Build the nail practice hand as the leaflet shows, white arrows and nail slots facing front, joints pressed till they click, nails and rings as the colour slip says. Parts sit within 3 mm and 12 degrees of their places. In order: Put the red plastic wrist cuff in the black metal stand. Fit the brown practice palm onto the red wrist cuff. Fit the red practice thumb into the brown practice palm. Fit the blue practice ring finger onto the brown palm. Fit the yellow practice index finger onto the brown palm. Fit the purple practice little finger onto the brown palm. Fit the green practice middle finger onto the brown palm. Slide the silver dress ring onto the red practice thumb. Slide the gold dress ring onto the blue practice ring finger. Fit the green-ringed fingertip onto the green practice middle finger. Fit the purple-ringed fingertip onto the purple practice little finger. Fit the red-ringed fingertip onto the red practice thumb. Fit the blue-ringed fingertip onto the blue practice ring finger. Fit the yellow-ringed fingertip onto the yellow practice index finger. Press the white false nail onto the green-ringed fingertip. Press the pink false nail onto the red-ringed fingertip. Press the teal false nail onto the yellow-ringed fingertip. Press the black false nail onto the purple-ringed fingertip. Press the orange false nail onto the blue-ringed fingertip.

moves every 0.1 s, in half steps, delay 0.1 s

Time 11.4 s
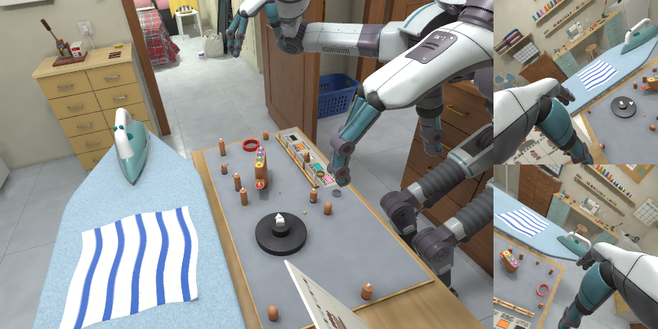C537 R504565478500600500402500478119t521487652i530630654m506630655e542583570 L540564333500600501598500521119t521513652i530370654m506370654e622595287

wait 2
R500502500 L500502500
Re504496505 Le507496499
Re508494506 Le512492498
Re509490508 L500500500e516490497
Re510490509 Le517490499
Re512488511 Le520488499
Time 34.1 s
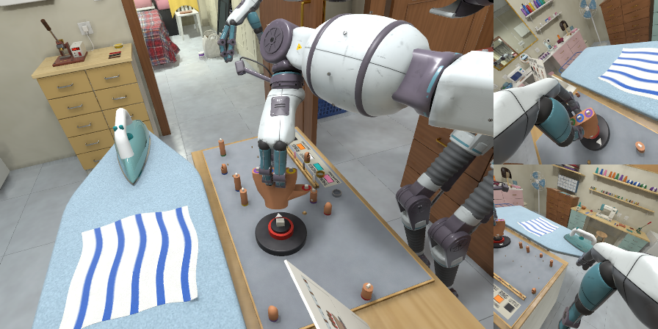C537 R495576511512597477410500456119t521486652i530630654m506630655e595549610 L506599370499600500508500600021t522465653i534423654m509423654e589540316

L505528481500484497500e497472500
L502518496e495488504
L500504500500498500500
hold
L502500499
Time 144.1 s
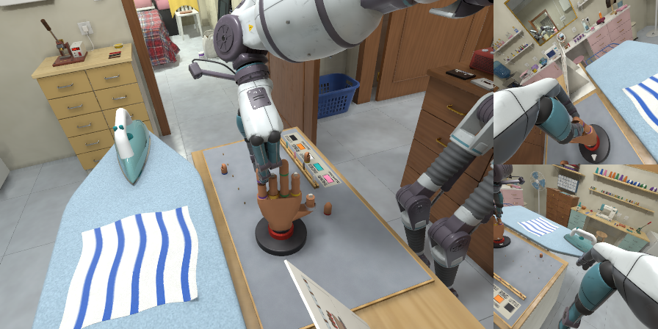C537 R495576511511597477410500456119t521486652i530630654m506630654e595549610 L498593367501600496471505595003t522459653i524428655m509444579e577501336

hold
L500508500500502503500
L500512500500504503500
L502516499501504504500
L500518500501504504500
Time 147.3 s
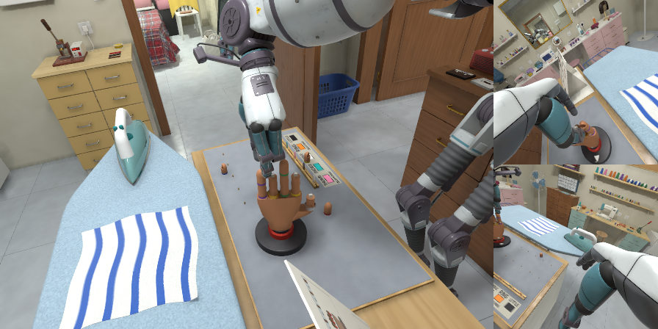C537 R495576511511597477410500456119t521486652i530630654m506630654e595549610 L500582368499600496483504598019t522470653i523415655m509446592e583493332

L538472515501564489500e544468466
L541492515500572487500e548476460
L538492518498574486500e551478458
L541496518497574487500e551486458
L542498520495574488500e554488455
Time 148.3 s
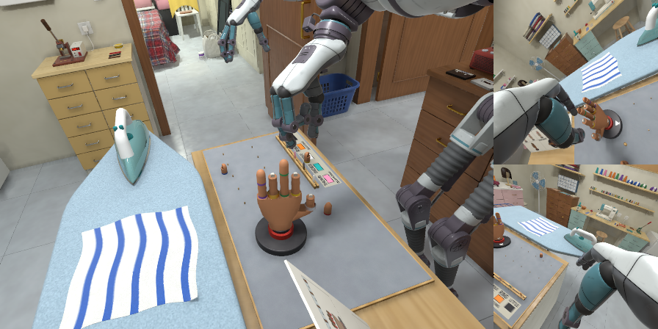C537 R496577511512597477410500456119t521486652i530630654m506630654e595549610 L521580376507598479589504545019t522470653i523415655m509446592e607488312

L542582517489572496500e538570442
L542600517490570498500e533582449
L540606516492568499500e536590449
Re499506498 L541612515493564501500e540606448
L540610514493564501500e546602452
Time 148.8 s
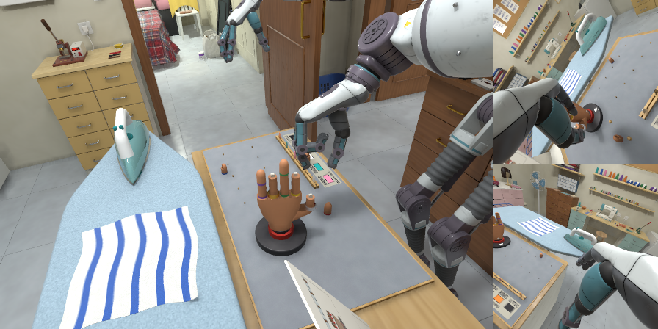C537 R495577511512597477410500456119t521486652i530630654m506630654e595549610 L531604380492595469599503484019t522470653i523415655m509446592e615509299

L537606511493560504500e550598456
L535604507494554502500e544594469
L522584505497534503500e529568479
L508562501501516502500
L503536500
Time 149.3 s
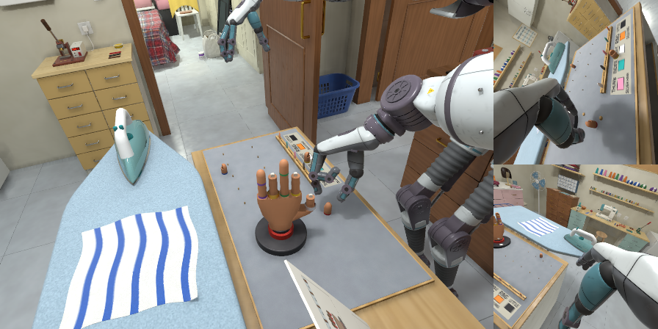C537 R496576510511597477410500456119t521486652i530630654m506630654e595549610 L537626382478593469586503448019t522470653i523415655m509446592e622527292

hold
L500502500
hold
L500504500
L500518500500502500500
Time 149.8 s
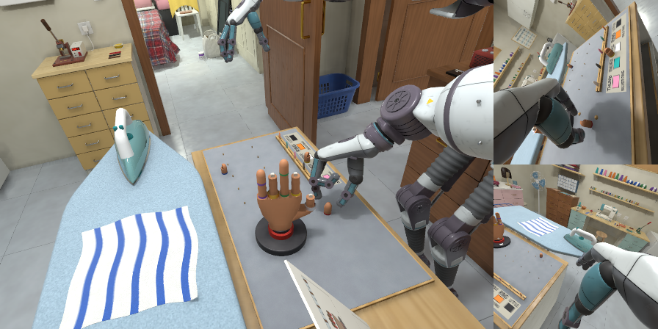C537 R495576511511597477410500456119t521486652i530630654m506630654e595549610 L537628382478593470585503448019t522470653i523415655m509446592e622529292

L500530500497504500500
L500538497
L500534497500502500500
L500524500
hold
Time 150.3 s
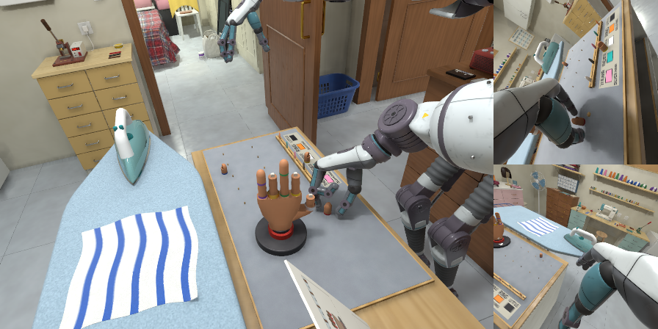C537 R495577510512597477410500456119t521486652i530630654m506630654e595549610 L537635382478593470584503446019t522470653i523415655m509446592e621533293

L501500502
Lt500499500i500502500
Lt500495500i501506500
hold
Lt500496500i501506500
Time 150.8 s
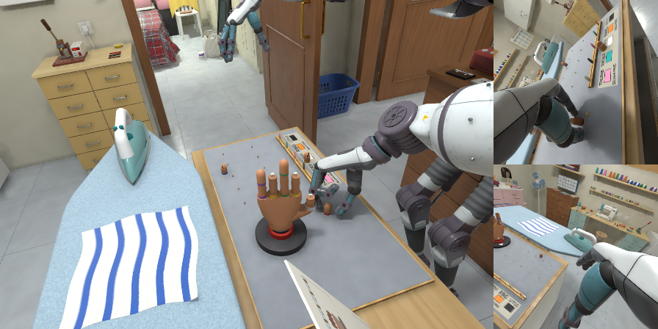C537 R495577511512597477410500456119t521486652i530630654m506630654e595549610 L537635382478593470584503446013t522466653i523420655m509446592e621533293

Lt499496500i500505500
Li500505500
Lt500496500i501506500
Lt500496500i501506500
L500498500t500499500i500502500
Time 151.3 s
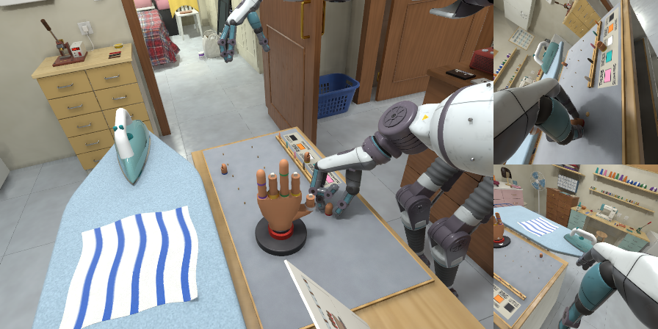C537 R495577511512597477410500456119t521486652i530630654m506630654e595549610 L537635382478593470584503446005t521462653i524426656m509446592e621533293

L500486500t501491498i501509497m500500498e500484500
L499470498t502482494i503517493m500501496
L495444497500502500500t503476492i504522491
L494428492500508500500m500500496
L483410480500516500500i504523491m500500496e547460484
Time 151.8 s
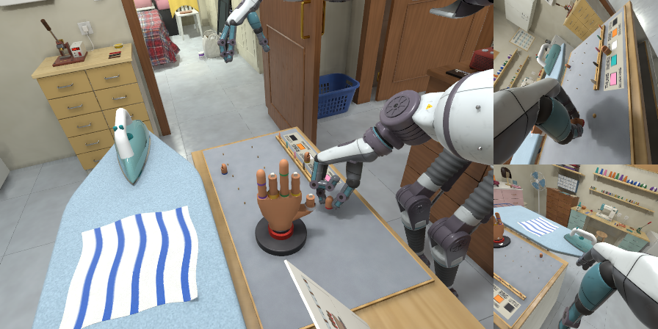C537 R495577511512597477410500456119t521486652i530630654m506630654e595549610 L536625381477593471583503444002t521460653i524428655m509446588e625527291

L474402469500524500500m500500496
L467398460502530499500m500500496e558450486
L464398460502532499500e552450488
Re501496502 L464404460500532497500m500500496e542452494
Re501492502 L464412460500532497500e530450499
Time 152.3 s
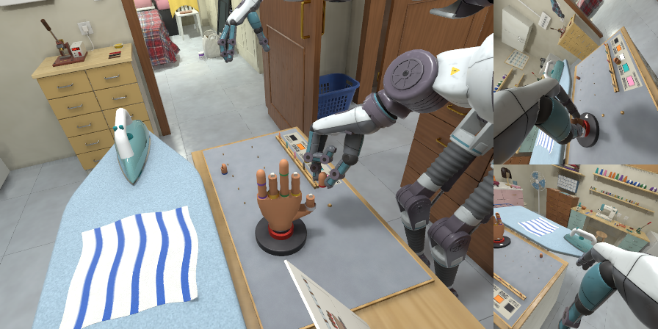C537 R496577510512597477410500456119t521486652i530630654m506630654e595550610 L529601373471593477566503425002t520460653i526428655m509446582e638515288

L466452466500528500500e517474499
L475512474502522499500t505477493m500499498e502516496
L486548483502512499500
L492548491
L500536497t508477492m500499499
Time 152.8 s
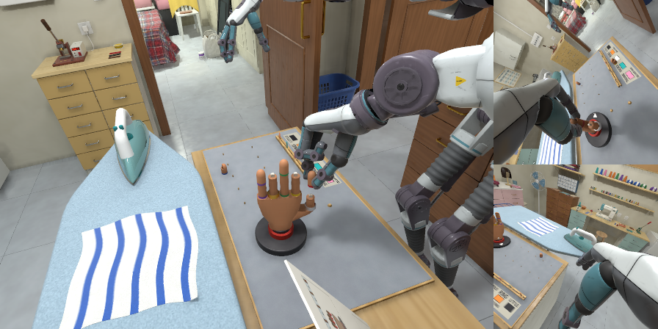C537 R495577510511597477410500456119t521486652i530630654m506630654e595549610 L523601367467593483554503416002t519460653i526428655m509445579e639516287

hold
L501502502
hold
hold
hold
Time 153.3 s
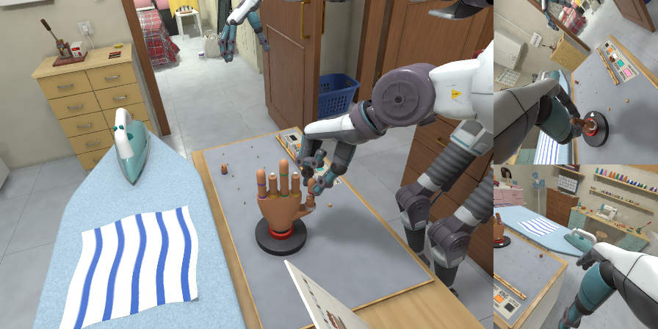C537 R495577511511597477410500456119t521486652i530630654m506630654e595549610 L523603367467593483554503416003t520460653i526428655m509444578e638517287

hold
L499500498
Lt509477492
hold
hold
L500500500501496502500
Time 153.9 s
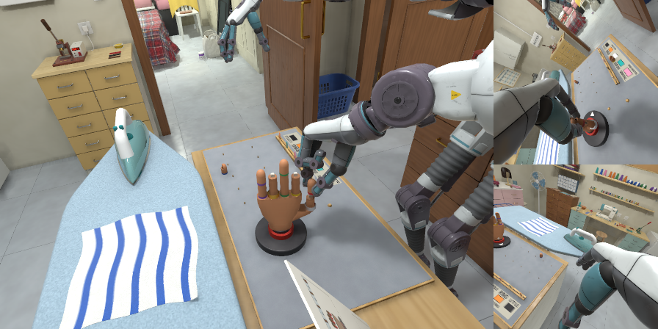C537 R495577511512597477410500456119t521486652i530630654m506630654e595549610 L523603367467593483554503416003t521460653i526428655m509444578e638517287

L498500501503492503500
L500500500503490503500
L500500500503490503500
L500500500504490502500
L498502501505490503500t502477492
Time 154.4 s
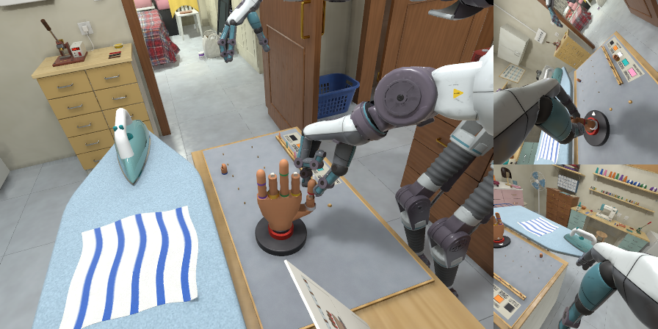C537 R495576511512597477410500456119t521486652i530630654m506630654e595549610 L523603367467593482560506420003t526460653i526428655m509444578e640519287

L498502501504490505500
L500502500503488503500
L500500500503488503500
L498500501503490503500t500478493
L500504500
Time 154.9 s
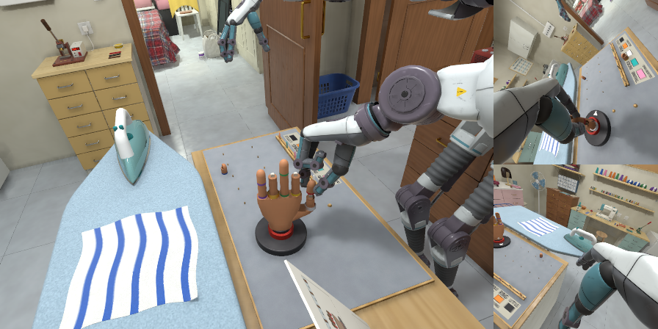C537 R495577511512597477410500456119t521486652i530630654m506630654e595549610 L523603367466593482567510427003t527459653i526428655m509444578e641522286

L500508500
L500512500
L500510500
L500508500
Lt500478493
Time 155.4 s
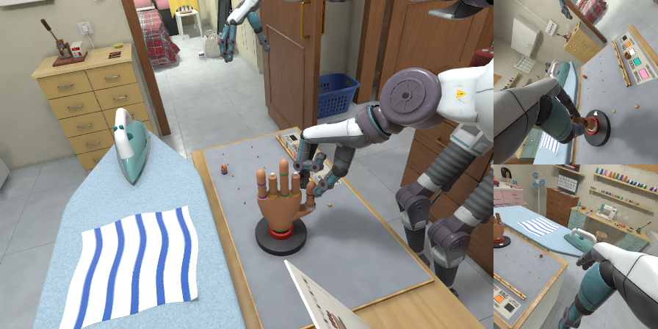C537 R496576511511597477410500456119t521486652i530630654m506630654e595549610 L523605368466592482568511427003t526459653i526428655m509444578e641523286

hold
hold
L499498498
L499490498
L499490498e503490500
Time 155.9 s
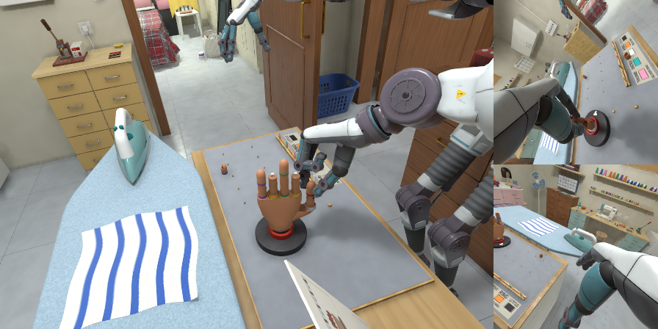C537 R496577511512597477410500456119t521486652i530630654m506630654e595549610 L523604368466592482568511427003t525459653i526428655m509444578e641523286

Le501492502
Re504496502
hold
hold
hold
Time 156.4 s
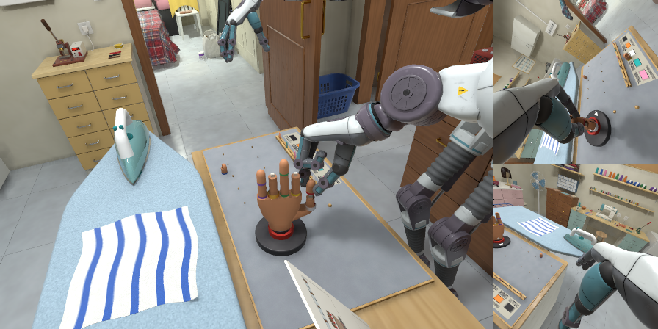C537 R496577511512597477410500456119t521486652i530630654m506630654e595549610 L523604368466592482568511427003t525459653i526428655m509444578e641523286

hold
L500500500500508500500e497488503
L500498500498516501500
L500498500497520500500
L502500499497520500500
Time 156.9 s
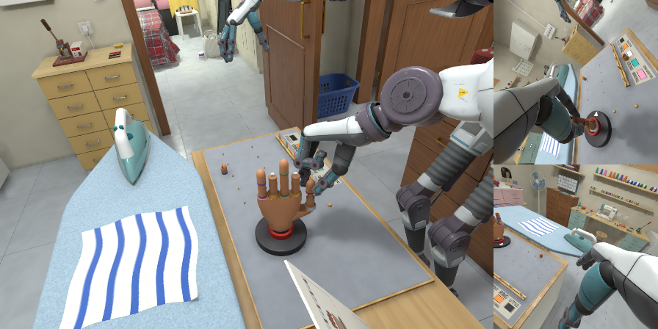C537 R495577511512597477410500456119t521486652i530630654m506630654e595549610 L523603368464592484562511423003t525459653i526428655m509444578e641520286

L502498499496520501500e498492501
Re501500502 L502500499497522500500t500478493e502506499
L502500499497522500500
L499494498498520501500
L503506500497520500500
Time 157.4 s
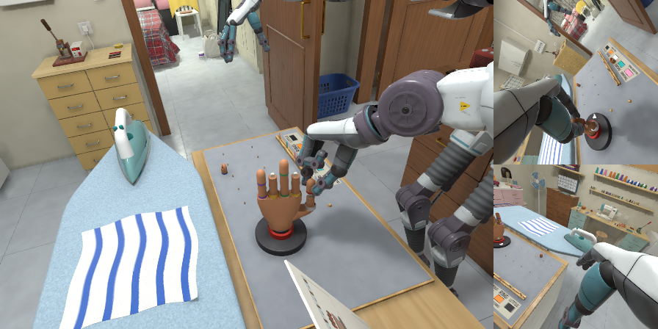C537 R495576511511597477410500456119t521486652i530630654m506630654e595549610 L522602367461591488547508412003t524459653i526428655m509444578e641520286

L501500502497522500500
L502500499497520500500
L502502499497518500500
L502502499498512501500
hold
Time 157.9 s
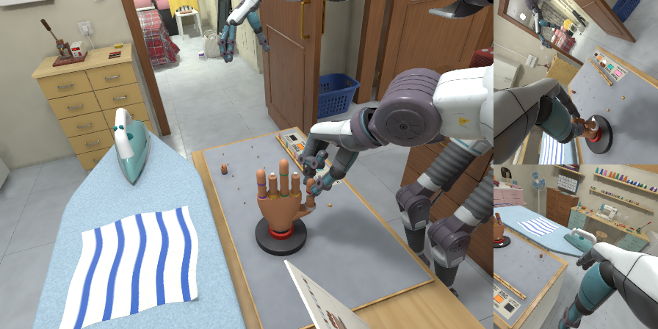C537 R495577511512597477410500456119t521486652i530630654m506630654e595549610 L523603368459591492531506405003t523459653i526428655m509444578e641522286

hold
hold
L497502500500496497500
L497504500502494496500
L497506500
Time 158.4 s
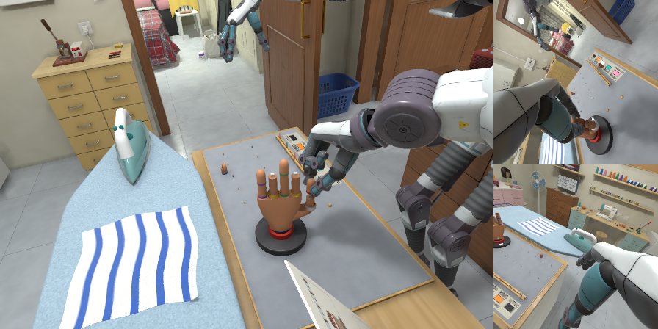C537 R495576511511597477410500456119t521486652i530630654m506630654e595549610 L523603368460591492532506405003t523459653i526428655m509444578e641522286

L500508500
L500510500
L500508500
L500506500
hold
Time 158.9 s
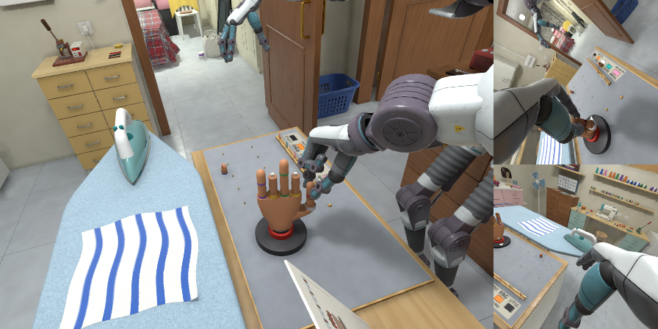C537 R496576511511597477410500456119t521486652i530630654m506630654e595549610 L523605367460591492533507406003t523459653i526428655m509444578e640522286

hold
hold
L500508500500500503500
L500512500e500498500
L500516500500498503500
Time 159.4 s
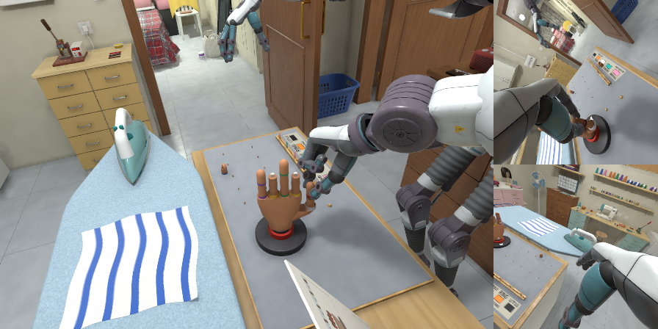C537 R495576511511597477410500456119t521486652i530630654m506630654e595549610 L523605368459591492533507406002t523459653i526428655m509444578e640522286

L500516500501498504500
L500516500
hold
L497502500
L497496500t504479493
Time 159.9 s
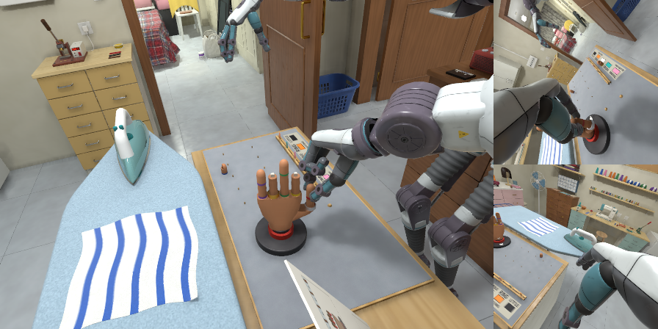C537 R496576510511597477410500456119t521486652i530630654m506630654e595549610 L523607368457590492534508406002t521459653i526428655m509444578e641523286

L497494500
Lt503483495i501518494
Lt500494498i500506498
Lt498500500i501500500
Lt498500500i501500500
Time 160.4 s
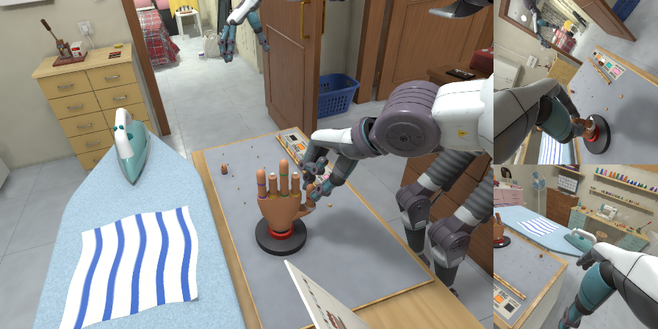C537 R495576510511597477410500456119t521486652i530630654m506630654e595549610 L523606368458590492533508406004t523460653i525427655m509444578e641523286

Lt498500500i500499500
Lt499500499
Lt500502499i500497499
Lt500506499i499492499m500501504
Lt500510500i498489499m500501507
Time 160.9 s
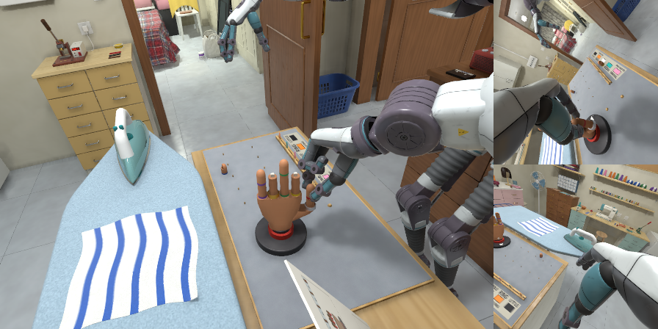C537 R495576511511597477410500456119t521486652i530630654m506630654e595549610 L523606368457590492533508406008t522463653i526424655m509444578e641522286

Lt499507500i497492500m500500507
Lt500502500m500500508
Lm500500507
Lm500500503
Lm500500503
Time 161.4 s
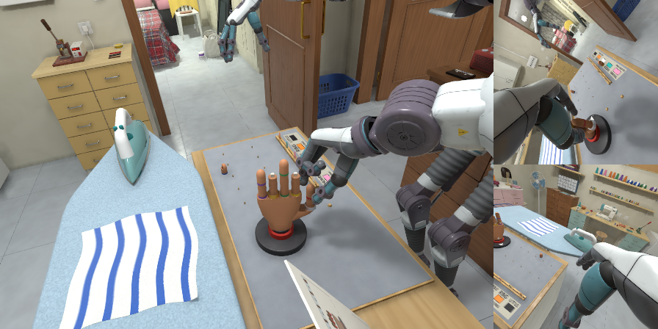C537 R495577511512597477410500456119t521486652i530630654m506630654e595549610 L523606368457590492533508406019t521470653i523415655m509446590e641522286

Lt500500501
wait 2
L500478500
L500454500
L495426507499496498500e503466503
L487418519500488497500
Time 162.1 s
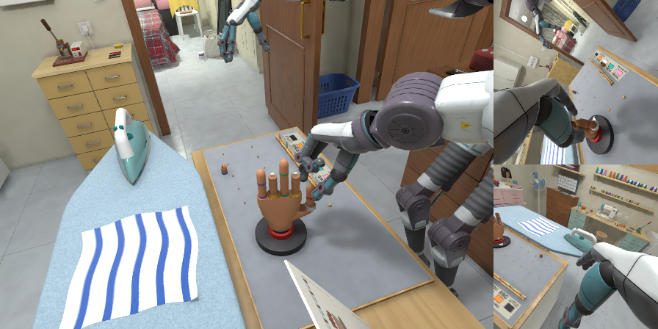C537 R495577510512597477410500456119t521486652i530630654m506630654e595549610 L523600367457590492534508406019t521470654i523415655m509446592e643520286

L468426537502476493500
L456450550504466489500e437462524
L445476562504460489500e416488528
Re499504498 L440508565505454491500e408526530
L440534568508452491500e399552535
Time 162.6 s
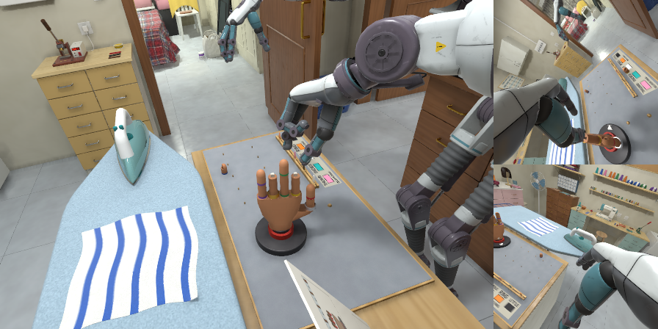C537 R495577511512597477410500456119t521486652i530630654m506630654e595549610 L514587379468593485557506418019t521470654i523415655m509446592e626514292

L437542571509448492500
L435552575511448491500
L432554577512448493500
L433556576511448494500
L435556575512446495500e396540578
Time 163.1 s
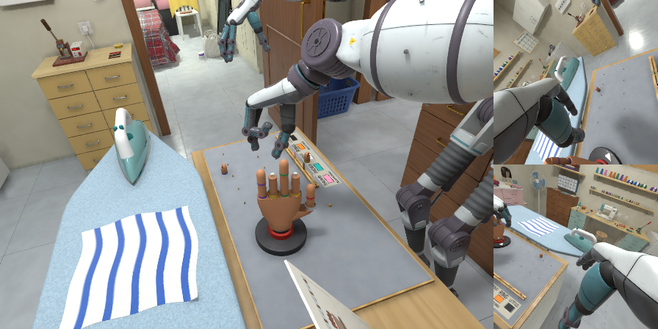C537 R495576511512597477410500456119t521486652i530630654m506630654e595549610 L498599397485597483588505452019t521470654i523415655m509446592e598525307

L436554574512446495500e401540585
L436556574513446497500e409546588
L436556574514448498500e415550594
L436558574514448501500e423552595
L438558572513448503500e428556598
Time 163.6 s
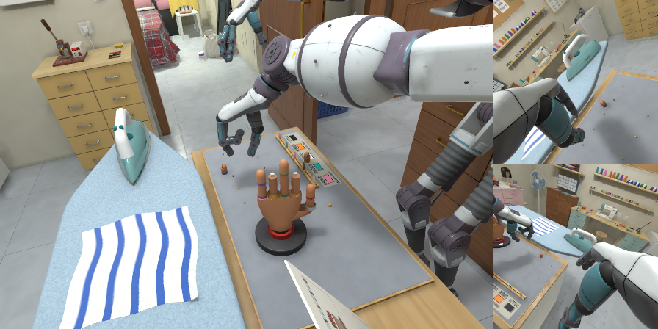C537 R495576511512597477410500456119t521486652i530630654m506630654e595549610 L482612417496600491600503498019t521470654i523415655m509446592e576536330

L441558570513450503500e437558599
L450558559510458502500e452554589
L470556536507474502500e472544560
L489546515503488503500
L500530500
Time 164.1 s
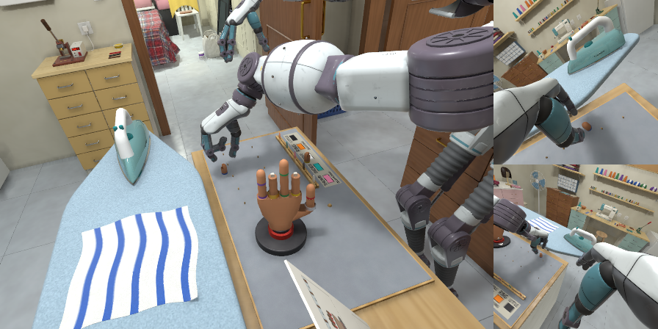C537 R495577511512597477410500456119t521486652i530630654m506630654e595549610 L471626431498600499595502532019t521470654i523415655m509446592e566547348

hold
hold
hold
hold
L498516501
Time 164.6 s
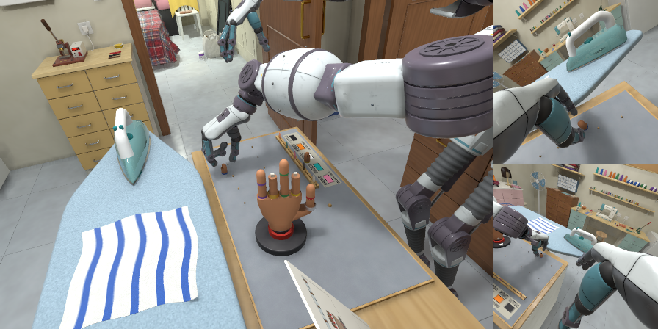C537 R495577511512597477410500456119t521486652i530630654m506630654e595549610 L471628431497600499594503533019t521470654i523415655m509446592e566548349

L497530500
L500540500
L499532498t500497500i500501500
L500520500t500494500i500504500
L500508500t500494500
